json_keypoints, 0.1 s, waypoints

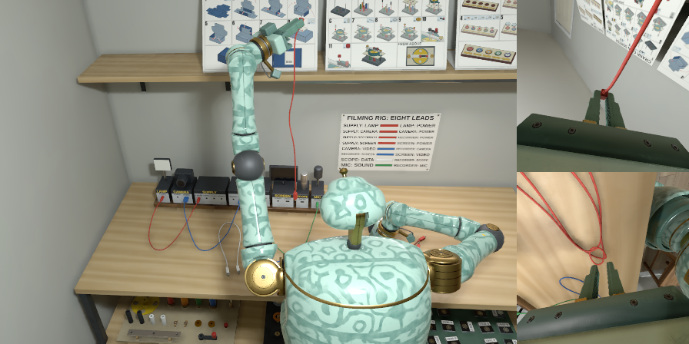R 382 -145 98, 1 27 -96, -100 2 0, 16. L 516 120 898, 57 -77 29, 82 56 -11, 11. Base. Camera -747 218 1262, 82 2 -57, 0 -100 -4
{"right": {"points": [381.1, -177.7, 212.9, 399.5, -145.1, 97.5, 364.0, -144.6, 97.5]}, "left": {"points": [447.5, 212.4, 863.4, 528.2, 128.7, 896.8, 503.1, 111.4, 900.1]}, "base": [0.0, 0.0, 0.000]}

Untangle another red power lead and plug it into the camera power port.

{"right": {"points": [382.6, -179.3, 216.4, 400.4, -146.6, 101.0, 364.9, -145.9, 101.1]}, "left": {"points": [447.2, 212.7, 865.3, 523.7, 125.4, 897.4, 507.4, 114.2, 899.7]}, "base": [0.0, -0.1, 0.000]}
